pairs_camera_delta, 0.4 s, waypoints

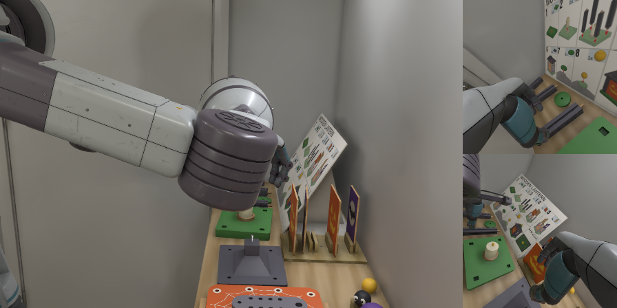R 79 67 1197, -2 96 27, 87 -12 48, 55, tips 21 20 153, 30 96 155, 6 96 155. L 20 93 1541, -2 96 27, -28 26 -93, 42, tips 22 -27 153, 30 -89 155, 6 -89 154. Base. Camera 1414, 2 -96 -27

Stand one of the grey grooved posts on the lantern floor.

R: position x=+0 y=+0 z=+0 grip=-1 thumb thumb_x=+1 thumb_y=+0 thumb_z=+0 index index_x=+0 index_y=-1 index_z=+0 middle middle_x=+0 middle_y=+0 middle_z=+0 | L: position x=-3 y=+59 z=+14 rotation rx=+0.3 ry=-5.8 rz=-1.3 grip=+1 thumb thumb_x=+0 thumb_y=+0 thumb_z=+0 index index_x=+0 index_y=+1 index_z=+0 | base forward=+0 left=+0 turn_left=+0.0
